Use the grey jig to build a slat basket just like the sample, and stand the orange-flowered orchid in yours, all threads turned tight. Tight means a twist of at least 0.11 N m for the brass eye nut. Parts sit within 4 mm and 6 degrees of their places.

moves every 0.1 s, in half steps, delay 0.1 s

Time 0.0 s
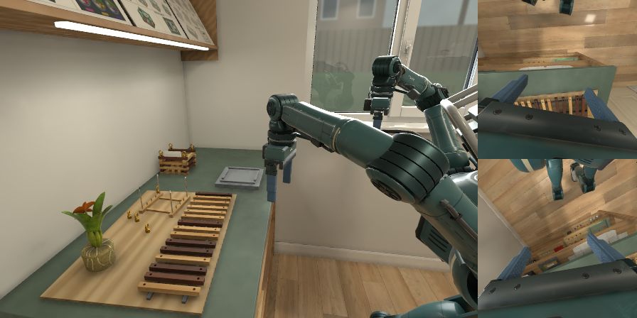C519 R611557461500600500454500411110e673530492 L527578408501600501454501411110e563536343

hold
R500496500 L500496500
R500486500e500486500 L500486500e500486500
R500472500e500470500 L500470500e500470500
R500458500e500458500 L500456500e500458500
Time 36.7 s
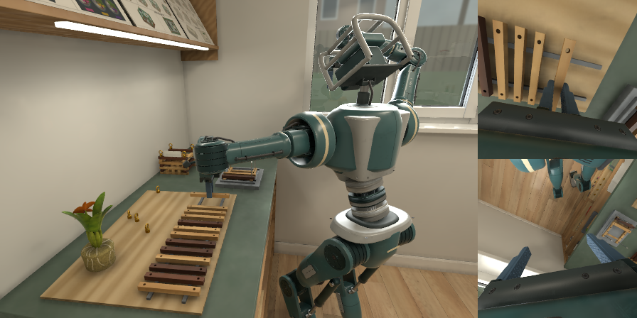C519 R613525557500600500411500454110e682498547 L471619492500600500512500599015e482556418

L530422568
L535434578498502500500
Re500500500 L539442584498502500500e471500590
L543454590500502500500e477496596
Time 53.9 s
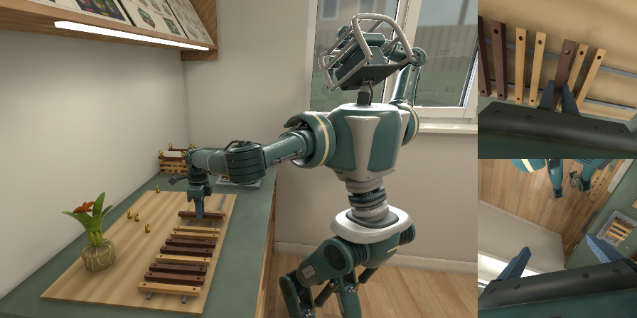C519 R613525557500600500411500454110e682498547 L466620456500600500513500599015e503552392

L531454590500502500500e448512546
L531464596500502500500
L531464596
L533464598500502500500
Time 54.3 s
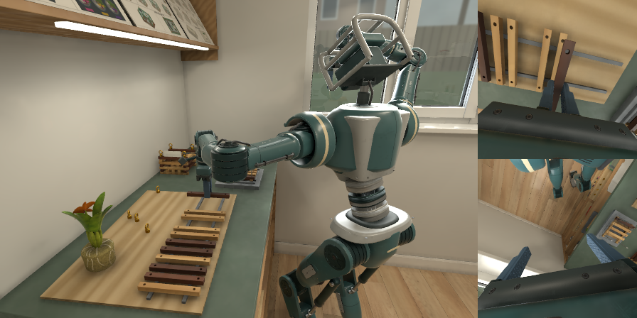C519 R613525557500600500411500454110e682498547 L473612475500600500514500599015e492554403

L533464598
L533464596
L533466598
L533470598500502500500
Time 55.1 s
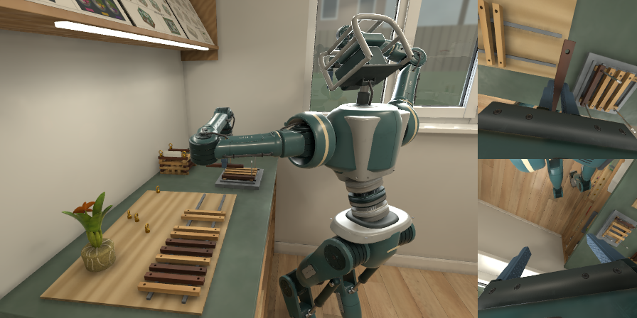C519 R613525557500600500411500454110e682498547 L487600517500600500516500599015e474557444

L535498602500502500500e495494608
L535500602
L535502602
L535502604502502500500
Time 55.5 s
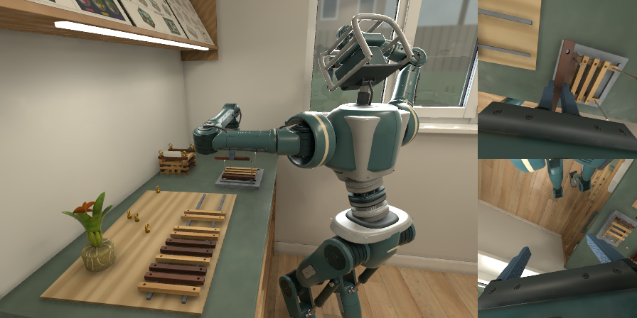C519 R613525557500600500411500454110e682498547 L494600539500600499517501599015e475557467

L535500602
L533500600
L531500596
L525500578
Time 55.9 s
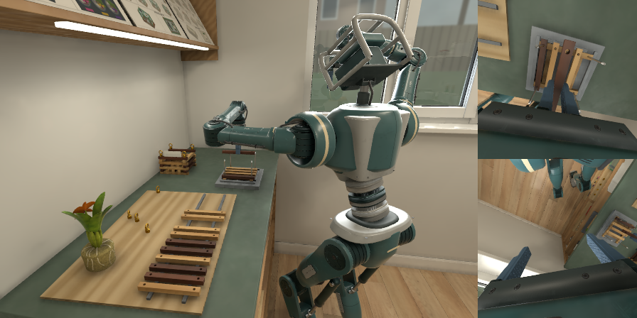C519 R613525557500600500411500454110e682498547 L501601560500600499518501598015e482556488

L518500554502502502500
L508500526
L502500508
hold
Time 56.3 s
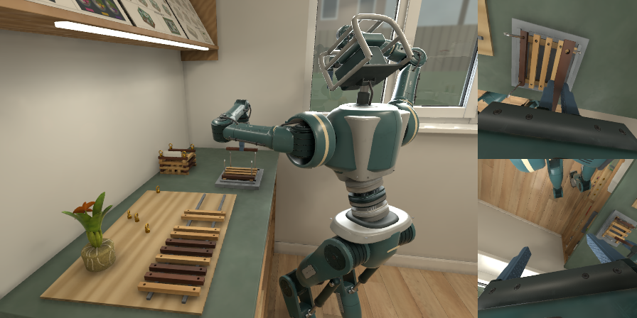C519 R613525557500600500411500454110e682498547 L503601567500600500519500598015e486556495

hold
hold
L502504518498500498500
L504506534
L506508534496500498500
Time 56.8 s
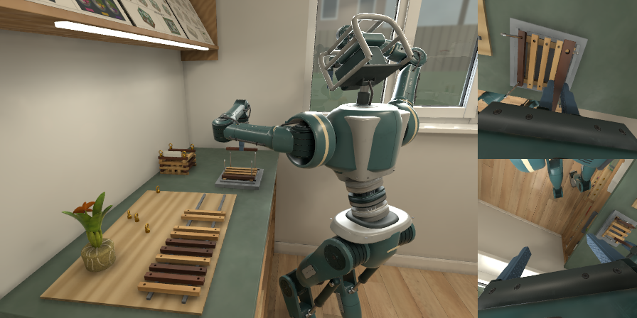C519 R613525557500600500411500454110e682498547 L504601571501600499519501598015e488556498

L504506522
L502508510498500498500
L500510504498500498500
L500512502496500496500
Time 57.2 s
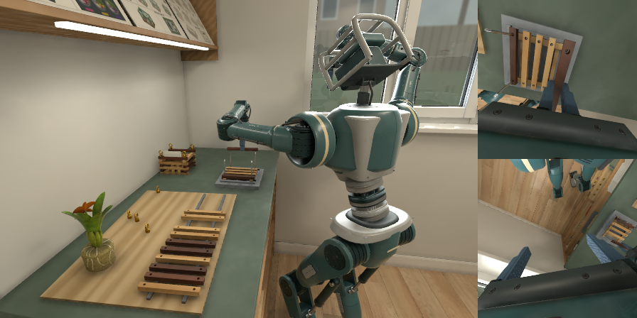C519 R613525557500600500411500454110e682498547 L504603574502600497519503598015e490557502

L500514502
L500514502498500498500
L500512500
L500512500
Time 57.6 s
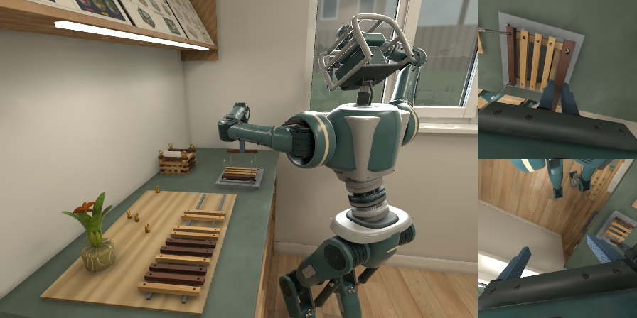C519 R613525557500600500411500454110e682498547 L504606574504600495519504598015e491558502

L498512500
hold
L500502500
hold
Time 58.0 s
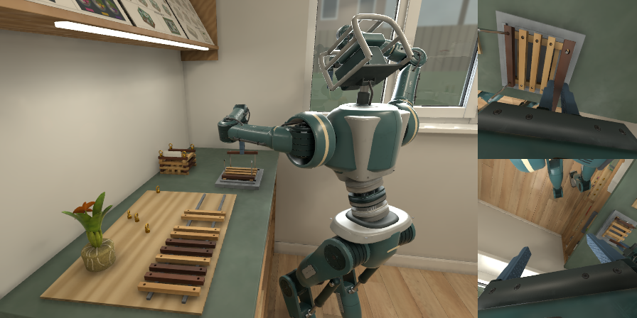C519 R613525557500600500411500454110e682498547 L504608574504600495519504598015e491559502

hold
L500508500504500504500
L500520500506500506500
L500542498506500504500
L502562500
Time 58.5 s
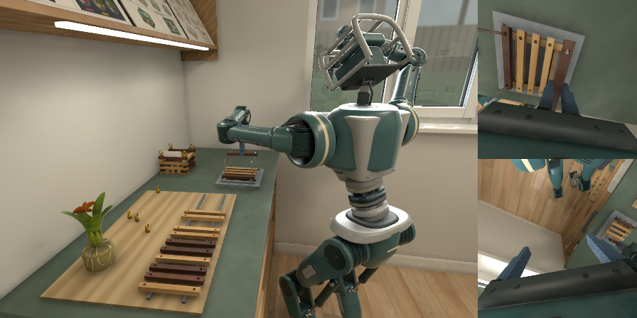C519 R613525557500600500411500454110e682498547 L504612574501600499519501598015e490561501

L500572500
L500568500502500502500
L500552500
L500534498500500500510
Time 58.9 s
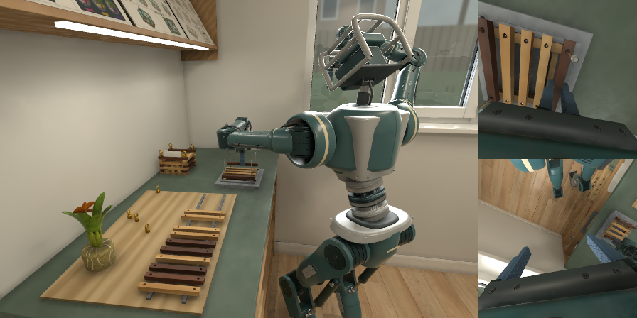C519 R613525557500600500411500454110e682498547 L504626574500600500518500598015e490567500

L500518500500500500509
hold
hold
L500494500
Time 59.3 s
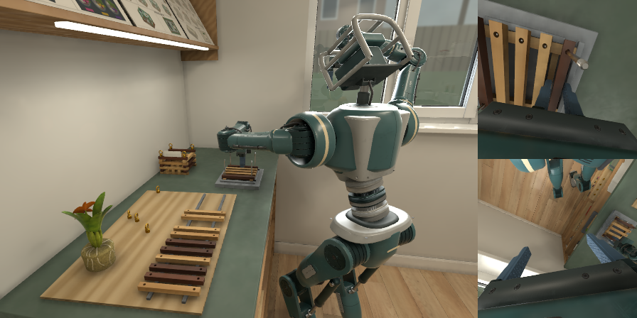C519 R613525557500600500411500454110e682498547 L504628574500600500518500598024e490568500

L500478500
L500454500
L500424500
L500402496
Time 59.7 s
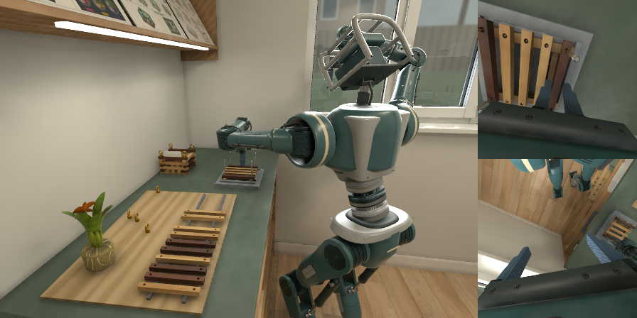C519 R613525557500600500411500454110e682498547 L504619574500600500519500598024e490564500

L496400482
L490418460
L482452428
L473482402e447492410
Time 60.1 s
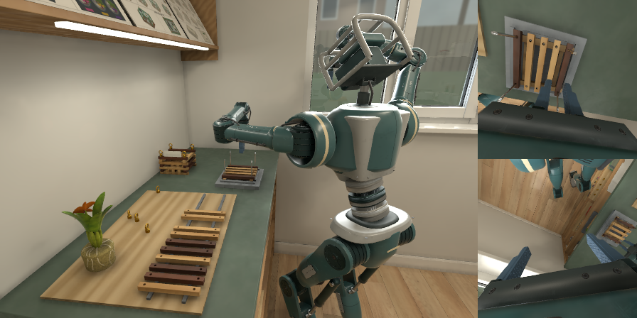C519 R613525557500600500411500454110e682498547 L502602566500600500519500598024e484557493

L471500390e449498398
L471504388
L473504388498498498500
L471502388
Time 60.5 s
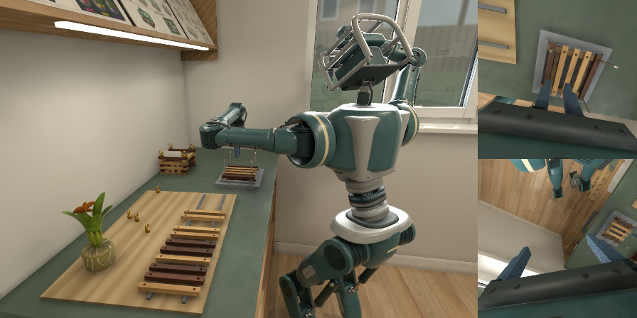C519 R613525557500600500411500454110e682498547 L496602542500600500518500598024e475557471

L471502388
L471504388
L473504390
L473504390500498500500
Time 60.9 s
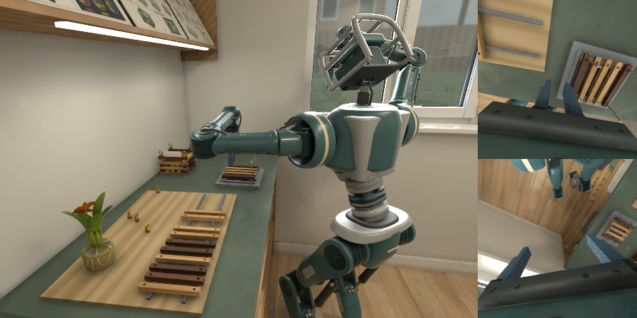C519 R613525557500600500411500454110e682498547 L490602519500600500518500598024e474557447

L471504388
L471506388
L471506390
L473508392
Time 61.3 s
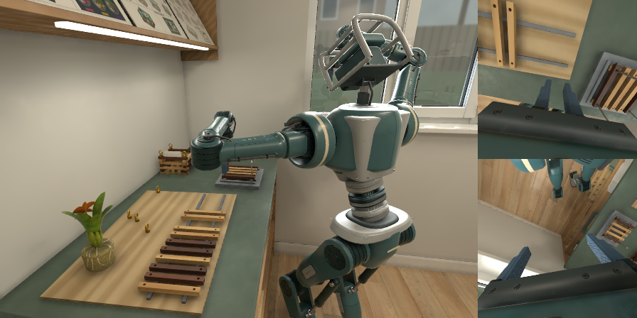C519 R613525557500600500411500454110e682498547 L484603496500600501517499599024e480556421

L473510390498498500500
L473512390e569494398
L471514390e575500409
L471514390
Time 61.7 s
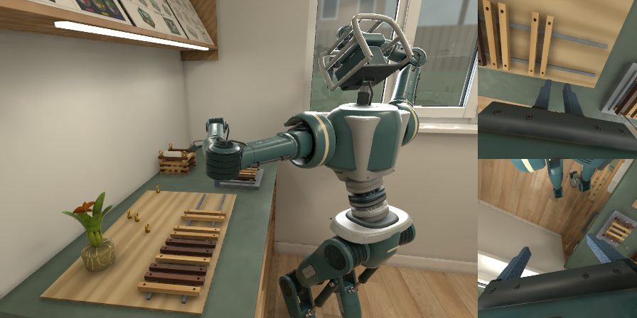C519 R613525557500600500411500454110e682498547 L479605473500600500516500599024e495554399

L473516390
L473518392498498498500
L473522392
L471522392e574498458
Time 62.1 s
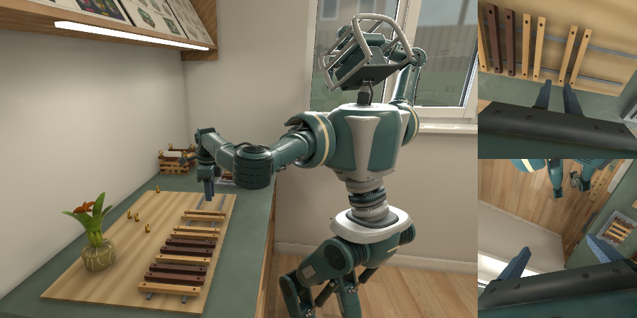C519 R613525557500600500411500454110e682498547 L473609450501600500515500599024e512552386

L471522392e570504464
L471522392e564506470
L473522392500498500500e552502480
L473522392e542504486
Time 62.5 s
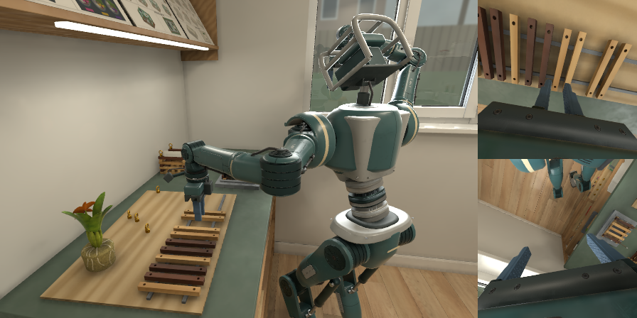C519 R613525557500600500411500454110e682498547 L467614427500600500514500599024e525553380

L473522392e536508488
L471522392
L471522392
L473522394
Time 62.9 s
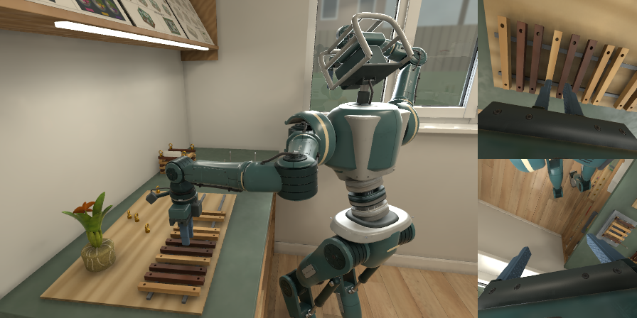C519 R613525557500600500411500454110e682497547 L461618404501600500514500599024e531554378

L473522394e502514498
L473522398500498500500
L479518418
L484512442
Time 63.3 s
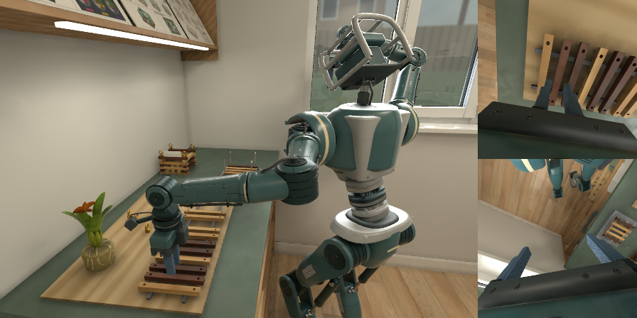C519 R613525557500600500411500454110e682498547 L456622383501600501513499599024e530557378

L490504472
L496500492
L500500500
hold
L500502500
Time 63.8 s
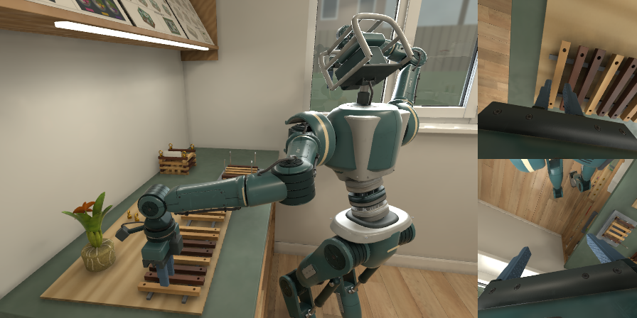C519 R613525557500600500411500454110e682498547 L455623379500600500513500599024e529557378

L502516498
L502532498
L502540498
L500536500e498522502
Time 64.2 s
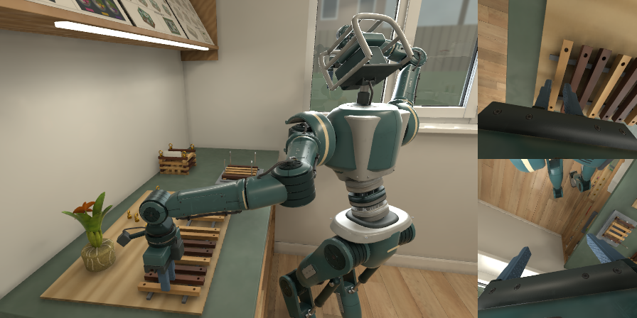C519 R613525557500600500411500454110e682498547 L456629379500600500513500599024e529559378

L500522500
hold
L500500500
L500498500500500502476
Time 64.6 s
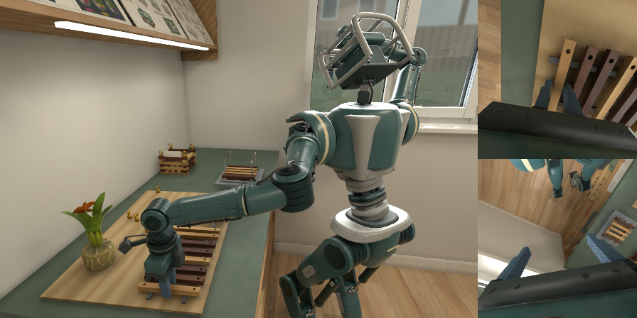C519 R613525557500600500411500454110e682497547 L456631379500600500513500599024e529561379

hold
L500500500
hold
L500496502
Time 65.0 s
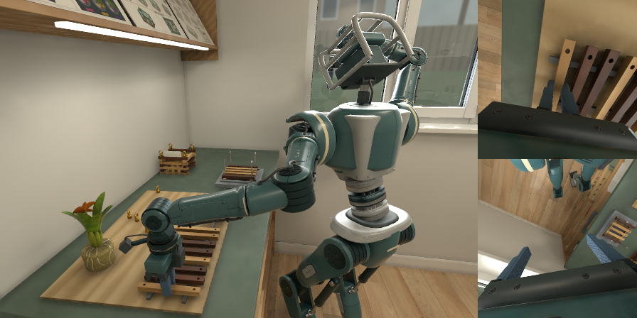C519 R613525557500600500411500454110e682497547 L456631379500600500513500599015e529561379

L500478500
L502456506
L504442534500508500500
L508440566500516498500
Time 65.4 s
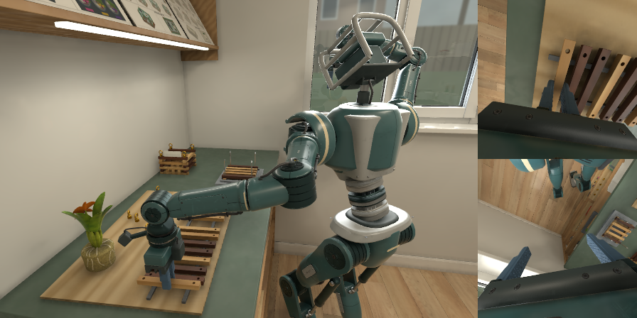C519 R613525557500600500411500454110e682497547 L456624382499600500515500599015e530557378

L513454592500524498500e502480500
L515472606500528500500e494492502
L515482614500530500500e486498504
L513482616500530500500e474496508
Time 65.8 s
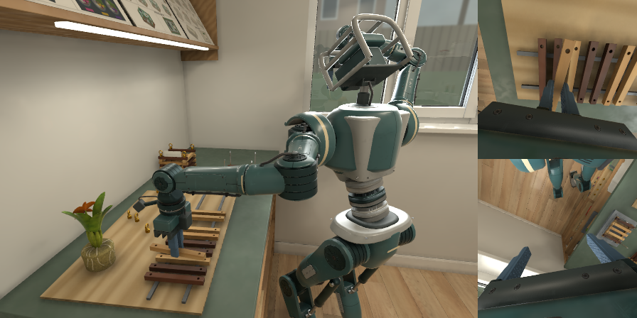C519 R613525557500600500411500454110e682498547 L459616403500600499534501594015e529554378

L515484614500528500500e468498510
L515484614502528500500
L515484614502530500500
L515482612500530498500
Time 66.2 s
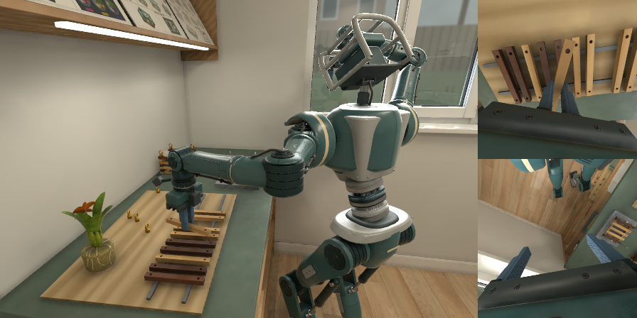C519 R613525557500600500411500454110e682498547 L462613427499600500553501585015e521553381

L515482612500528500500e438500530
L515482614500528500500e434508534
L515484614502530500500e430508542
L515482614502530500500e426506552
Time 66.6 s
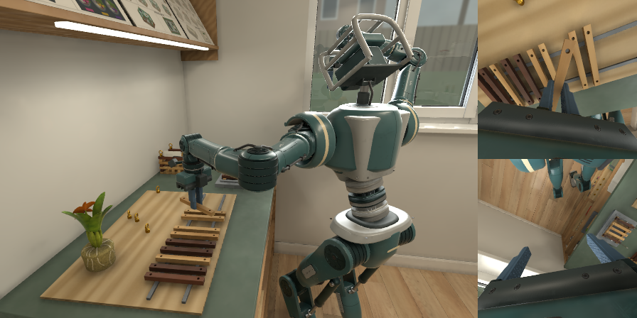C519 R613525557500600500411500454110e682498547 L465609451500600499570501572015e507553389

L515482614500528500500e422508563
L515482614500528500500
L513484614500530500500
L515484614500530500500
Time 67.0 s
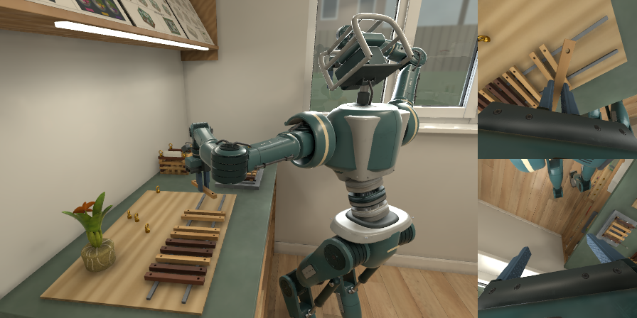C519 R613525557500600500411500454110e682498547 L468606475500600499583501555015e491555404

L515482614500530500500
L515482614502528500500
L515484614502528500500
L515486614500530500500
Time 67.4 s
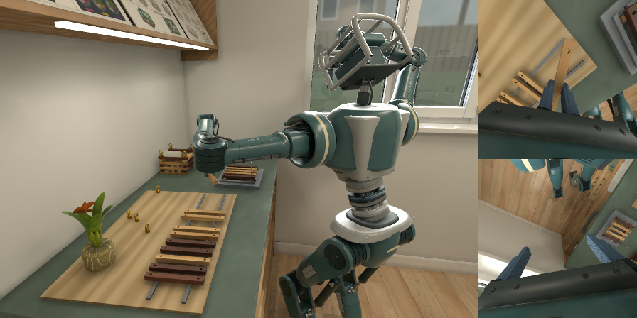C519 R613525557500600500411500454110e682498547 L471602499500600500593500537015e478556425

L515488614500530500500
L515492616502528500500
L515496616502528500500e487498614
L515498614500530502500e495496612
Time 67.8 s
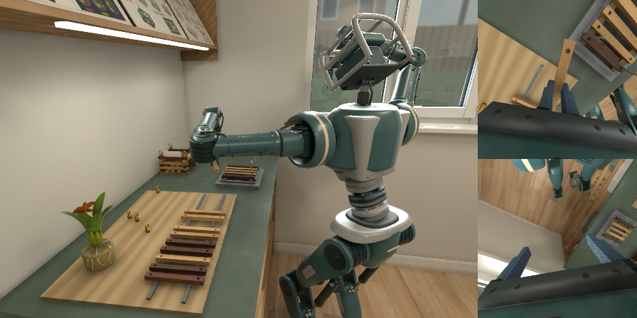C519 R613525557500600500411500454110e682497547 L474601523501600500599499516015e473557449

L515500614500530502500e505496614
L515502614500530500500e513500612
L515500616502530500500e525496610
L513502610502528500500
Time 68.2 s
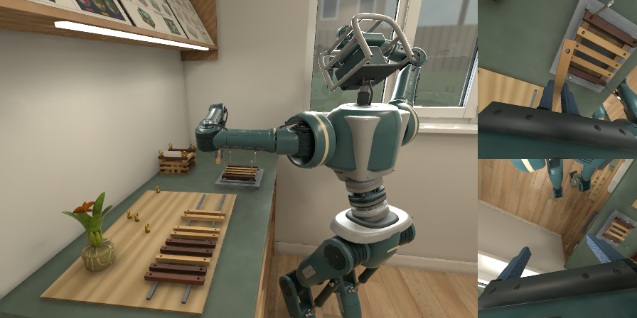C519 R613525557500600500411500454110e682498547 L478601548500600499600499494015e476556474

L511500588502522502500
L508500562502516502500
L502500532
L500502510500502500500
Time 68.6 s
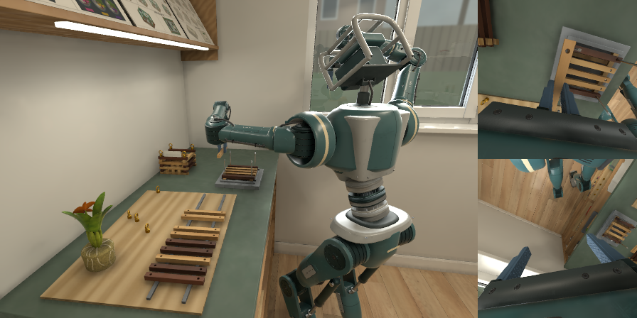C519 R613525557500600500411500454110e682498547 L479601562500600500598500482015e481555487

hold
L500500500
hold
L502500500
L516500496500502498500
L530502494
